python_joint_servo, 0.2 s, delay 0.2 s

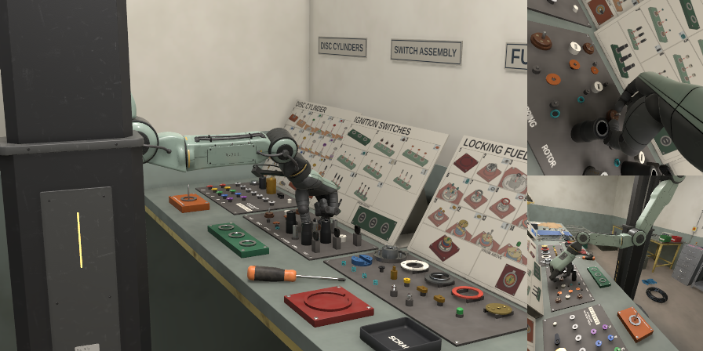R joints 94 15 76 15 -56 -44, 88 -605 831, -18 -10 -98, 52 -85 -1, 9, tips 23 36 129, 24 74 131, 8 52 80, -13 50 72. Torso joints 757. Base. Camera -1456 63 1347, 92 -31 -22, -32 -95 -1
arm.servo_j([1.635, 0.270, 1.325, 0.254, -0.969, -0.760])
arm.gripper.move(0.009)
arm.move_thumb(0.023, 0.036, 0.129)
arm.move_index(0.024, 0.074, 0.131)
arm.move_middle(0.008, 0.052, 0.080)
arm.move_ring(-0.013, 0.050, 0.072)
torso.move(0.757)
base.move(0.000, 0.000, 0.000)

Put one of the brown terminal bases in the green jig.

arm.servo_j([1.630, 0.203, 1.550, 0.168, -1.102, -0.611])
arm.gripper.move(0.000)
arm.move_thumb(0.023, 0.041, 0.126)
arm.move_index(0.025, 0.067, 0.128)
arm.move_middle(0.008, 0.052, 0.076)
arm.move_ring(-0.013, 0.051, 0.069)
base.move(0.000, 0.000, -0.001)
